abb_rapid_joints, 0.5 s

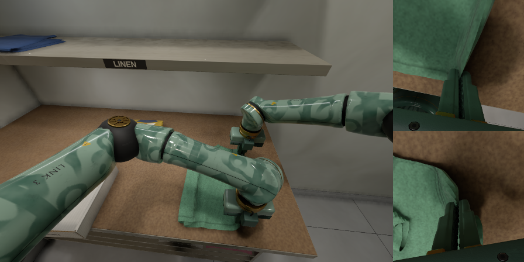R joints 109 18 -123 75 -96 70 -147, 601 -127 58, 11 2 -99, 0 -100 -2, 4. L joints 92 -5 -101 95 110 -96 132, 362 -98 40, 1 0 -100, 1 -100 0, 3. Torso joints 271. Base. Head 6 40. Camera 179 8 515, 76 7 -65, 10 -100 0
T_ROB_R: MoveAbsJ [109.3,18.0,-122.5,74.6,-96.2,70.0,-147.2], vmax, fine, tool0;
T_ROB_R: g_MoveTo 4.3;
T_ROB_L: MoveAbsJ [92.5,-5.4,-101.4,94.9,109.7,-96.5,131.7], vmax, fine, tool0;
T_ROB_L: g_MoveTo 2.7;
Set_torso [271.2];
Set_base [0.0,0.0,0.0];
Set_head [5.6,40.2];

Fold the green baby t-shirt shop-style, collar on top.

T_ROB_R: MoveAbsJ [113.1,10.4,-124.1,75.6,-101.1,72.4,-137.5], vmax, fine, tool0;
T_ROB_R: g_MoveTo 3.5;
T_ROB_L: MoveAbsJ [90.1,6.4,-97.5,107.4,101.3,-89.6,129.6], vmax, fine, tool0;
T_ROB_L: g_MoveTo 1.0;
